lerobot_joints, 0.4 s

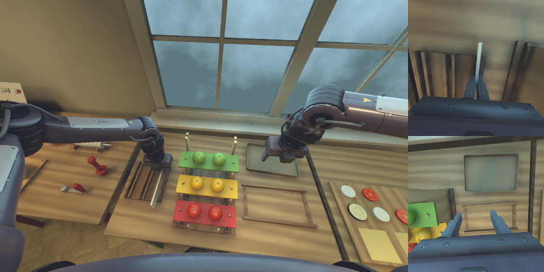R joints 114 60 -121 121 -71 -4 -25, 441 -256 227, 18 -2 -98, -10 -99 0, 64. L joints 88 33 -124 88 -54 0 -42, 486 192 51, 1 0 -100, -12 -99 0, 5. Torso joints 860. Base. Head 0 50. Camera 134 -1 726, 64 0 -77, 0 -100 0
{"right_j1.pos": 114.3, "right_j2.pos": 59.9, "right_j3.pos": -121.4, "right_j4.pos": 121.4, "right_j5.pos": -70.9, "right_j6.pos": -4.5, "right_j7.pos": -25.4, "right_grip.pos": 58, "left_j1.pos": 88.3, "left_j2.pos": 32.6, "left_j3.pos": -124.3, "left_j4.pos": 87.5, "left_j5.pos": -54.4, "left_j6.pos": -0.4, "left_j7.pos": -41.6, "left_grip.pos": 4, "t1.pos": 859.8, "forward.pos": 0.0, "left.pos": 0.0, "turn_left.pos": 0.0, "pan.pos": 0.0, "tilt.pos": 50.0}

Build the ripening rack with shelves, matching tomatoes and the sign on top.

{"right_j1.pos": 114.3, "right_j2.pos": 59.9, "right_j3.pos": -121.4, "right_j4.pos": 121.5, "right_j5.pos": -70.9, "right_j6.pos": -4.5, "right_j7.pos": -25.3, "right_grip.pos": 58, "left_j1.pos": 92.3, "left_j2.pos": 35.1, "left_j3.pos": -122.0, "left_j4.pos": 92.3, "left_j5.pos": -58.5, "left_j6.pos": 0.5, "left_j7.pos": -38.1, "left_grip.pos": 0, "t1.pos": 859.8, "forward.pos": -0.1, "left.pos": 0.0, "turn_left.pos": 0.0, "pan.pos": 0.1, "tilt.pos": 50.0}
